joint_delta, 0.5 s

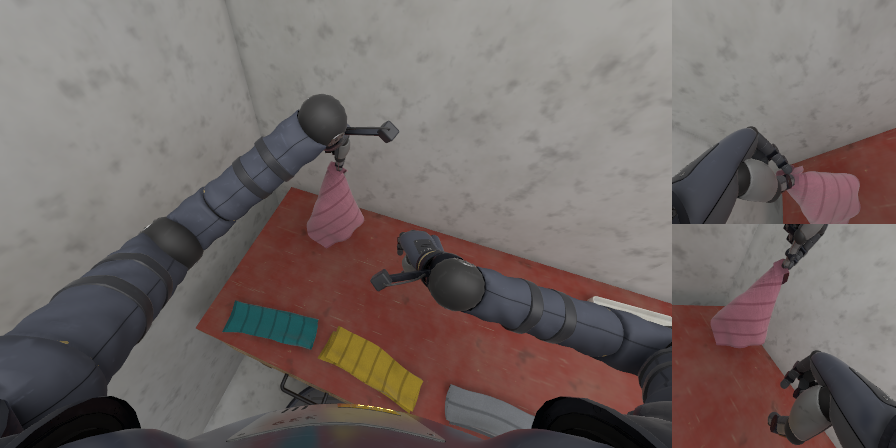R joints 27 49 -62 138 4 -85 70, 407 -149 1094, 14 0 -99, 99 6 14, 22, tips 15 21 124, 16 72 125, 6 44 74, -10 40 66, -22 39 59. L joints 56 10 -53 95 20 -93 48, 598 -9 1211, 7 -1 -100, -99 12 -7, 0, tips 14 -41 124, 17 -55 126, 7 -45 63, -10 -43 56, -22 -42 50. Torso joints 933. Base. Head 0 54. Camera 123 0 1636, 58 0 -81, 0 -100 0

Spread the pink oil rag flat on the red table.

R500500500500500500500501t500500500i500500500m500500500r500500500l501500500 Lt503476489i503524489m500501500r500500500l500500500 B500500500 E499500
